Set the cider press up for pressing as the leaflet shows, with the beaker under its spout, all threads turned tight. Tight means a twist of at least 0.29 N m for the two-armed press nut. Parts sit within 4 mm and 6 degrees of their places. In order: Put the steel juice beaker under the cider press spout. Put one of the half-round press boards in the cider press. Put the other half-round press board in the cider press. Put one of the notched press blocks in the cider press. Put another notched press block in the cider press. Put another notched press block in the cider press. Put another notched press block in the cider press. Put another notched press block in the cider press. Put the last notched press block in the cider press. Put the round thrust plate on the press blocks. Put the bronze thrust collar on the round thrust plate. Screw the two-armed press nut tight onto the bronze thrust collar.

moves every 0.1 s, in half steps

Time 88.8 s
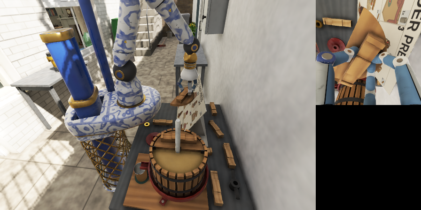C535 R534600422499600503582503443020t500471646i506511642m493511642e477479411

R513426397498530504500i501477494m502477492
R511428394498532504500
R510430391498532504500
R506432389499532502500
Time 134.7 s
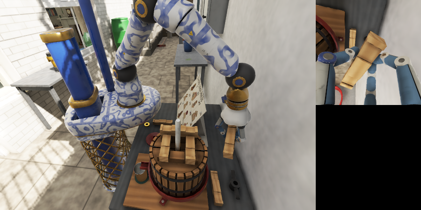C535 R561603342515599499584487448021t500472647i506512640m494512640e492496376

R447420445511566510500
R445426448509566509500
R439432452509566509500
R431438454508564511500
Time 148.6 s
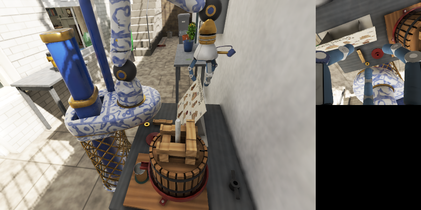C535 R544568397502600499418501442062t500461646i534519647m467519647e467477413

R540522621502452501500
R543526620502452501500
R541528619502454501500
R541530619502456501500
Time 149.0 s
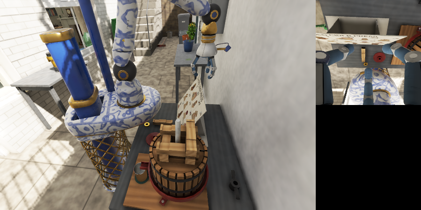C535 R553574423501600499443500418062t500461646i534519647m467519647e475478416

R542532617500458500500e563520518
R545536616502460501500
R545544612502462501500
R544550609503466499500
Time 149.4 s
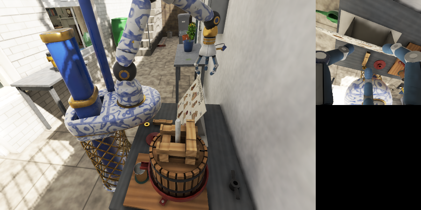C535 R562582448500600499469499405062t500461646i534519647m467519647e490484422

R540556594503470499500
R531560572503474499500
R521556544
R512546521501496498500
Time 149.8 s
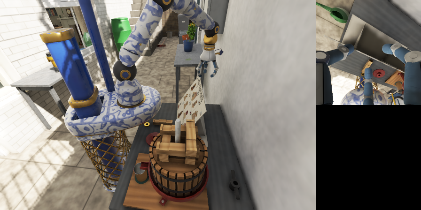C535 R567594462500600500484500401062t500461646i534519647m467519647e502492429

R506528505
hold
hold
hold
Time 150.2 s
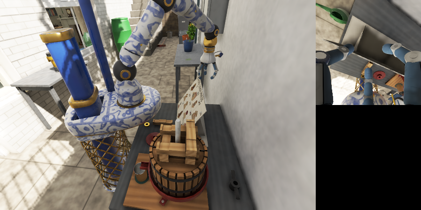C535 R568596462500600500484500401062t500461646i534519647m467519647e504494429

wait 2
B497499500
B490498500
B479496500
B467494500
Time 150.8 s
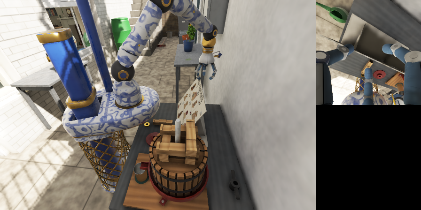C535 R564597461500600500484500401062t500461646i534519647m467519647e500494428

B457492500
B449490501
B442489501
B437488500
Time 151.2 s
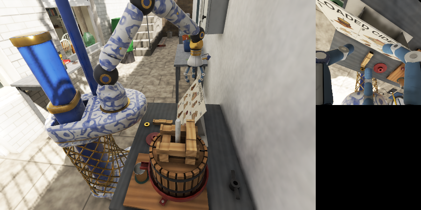C535 R544597453500600500484500401062t500461646i534519647m467519647e480494420

B435487500
B434487501
R500500500 B436488501
B440489500
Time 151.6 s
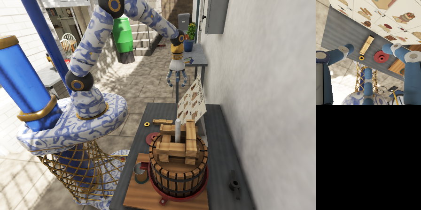C535 R517596443500600500484500401062t500461646i534519647m467519647e453494410

B445489500
B452490500
B462493500
B472495500
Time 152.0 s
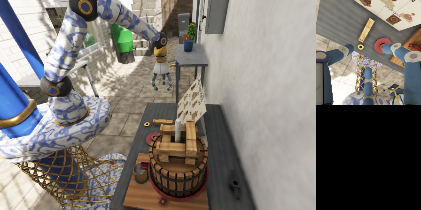C535 R497596435500600500484500401062t500461646i534519647m467519647e433494402

B483497500
hold
hold
hold
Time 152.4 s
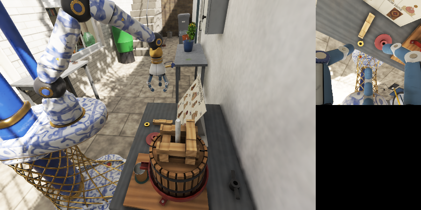C535 R493597434500600500484500401062t500461646i534519647m467519647e429494401

hold
R504480493
R513466484
R524468470
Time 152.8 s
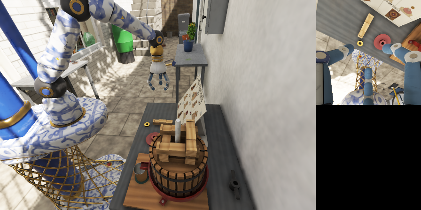C535 R495593432500600500484500401062t500461646i534519647m467519647e428493400

R534484459
R538508456
R535532457
R527560469
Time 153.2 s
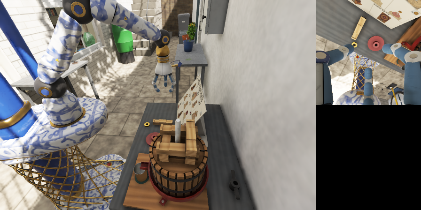C535 R502594423500600500484500401062t500461646i534519647m467519647e433495397

R518584482
R503604499500498500500
R490616515
R479618530e538548521
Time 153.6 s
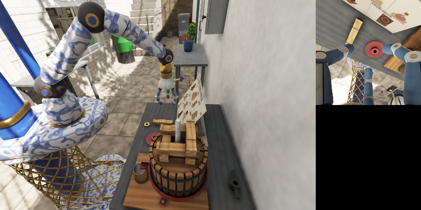C535 R503615422499600500485500401062t500461646i534519647m467519647e441504399

R472616538
R468612542
R468610542
R474602534
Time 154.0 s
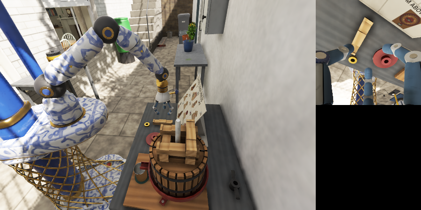C535 R497640430499600500484500401062t500461646i534519647m467519647e448516406

R481588524
R488568514
R495550506
R498526504502500501500
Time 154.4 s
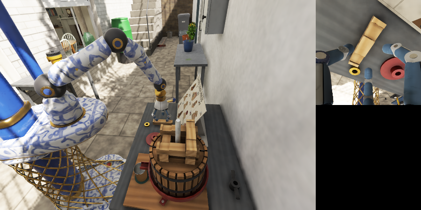C535 R494656434500600500484500401062t500461646i534519647m467519647e452526412

hold
hold
hold
hold
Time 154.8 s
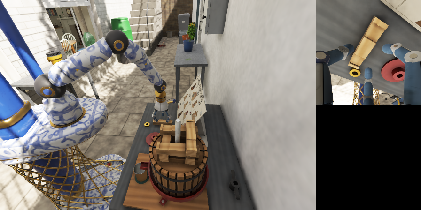C535 R494657434499600500484500401062t500461646i534519647m467519647e453527412

R499520497
R497540496499500497500
R497546496
R498540499
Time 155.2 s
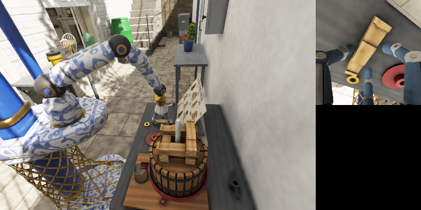C535 R494664434500600500484500401062t500461646i534519647m467519647e454531413

R500524500
R500508500
hold
Rt500502500i497499500m503498500
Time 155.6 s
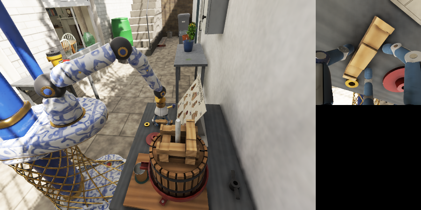C535 R493667434500600500484500401062t500461646i534519647m467519647e455534414

Rt500508500i493496500m507496500
Rt500511500i490494500m511494500
Rt500511500i490494500m511494500
Rt500499500i489494500m511494500
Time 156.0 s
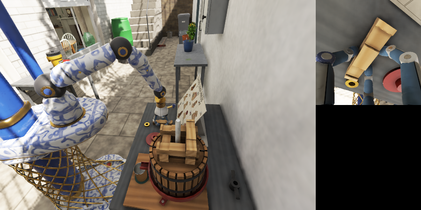C535 R494667434500600500484500401041t500471647i524514647m477514647e455534414

Rt500502500i497498499m503498499
Rt500511496i489493494m511493494
Rt500521492i480488487m520488487
Rt500524489i476485484m524485484
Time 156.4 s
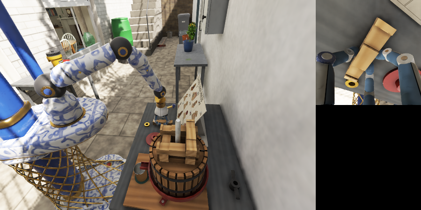C535 R493667434500600500484500401026t500471646i513512642m488512643e455534414

Ri482486488m518485487
Rt500527488i490485493m510484492
Ri495485496m505484495
Rt500526488i496484495m505483494
